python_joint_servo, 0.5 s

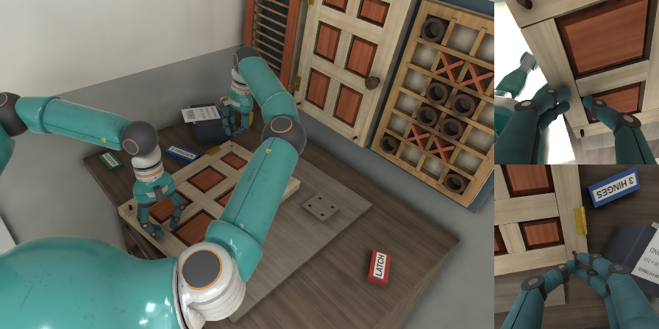R joints 128 56 -90 51 112 -92 -22, 666 -243 89, 3 11 -99, 70 70 10, 0, tips 0 -7 145, 12 8 147, -12 3 144. L joints 130 33 -73 110 -70 78 47, 314 -104 56, -13 -16 -98, 53 -85 7, 18, tips 0 18 146, 12 -16 146, -12 -17 147. Torso joints 370. Base. Camera -253 -273 742, 76 -1 -65, 3 -100 6
right.servo_j([2.237, 0.982, -1.573, 0.897, 1.958, -1.599, -0.389])
right.gripper.move(0.000)
right.move_thumb(0.000, -0.007, 0.145)
right.move_index(0.012, 0.008, 0.147)
right.move_middle(-0.012, 0.003, 0.144)
left.servo_j([2.274, 0.574, -1.280, 1.927, -1.218, 1.361, 0.827])
left.gripper.move(0.018)
left.move_thumb(0.000, 0.018, 0.146)
left.move_index(0.012, -0.016, 0.146)
left.move_middle(-0.012, -0.017, 0.147)
torso.move(0.370)
base.move(0.000, 0.000, 0.000)

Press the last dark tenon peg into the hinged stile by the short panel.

right.servo_j([2.226, 0.987, -1.571, 0.905, 1.955, -1.589, -0.389])
right.move_thumb(0.000, 0.000, 0.143)
right.move_index(0.012, -0.005, 0.141)
right.move_middle(-0.012, 0.000, 0.143)
left.servo_j([2.270, 0.574, -1.282, 1.929, -1.222, 1.358, 0.827])
left.gripper.move(0.019)
left.move_thumb(0.000, 0.018, 0.145)
left.move_index(0.012, -0.018, 0.147)
